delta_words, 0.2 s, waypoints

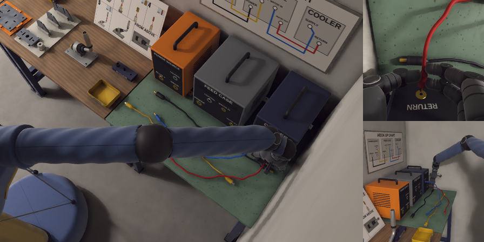R 353 1408 508, -3 98 19, -81 -13 57, 6, tips 0 -15 158, 15 12 161, -15 14 160. Base. Camera 2281, -1 90 45, 100 1 0

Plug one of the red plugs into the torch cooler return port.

R right 3 away 4 tipaway 0 close 6t500509495i500490494m500491495 B500500500
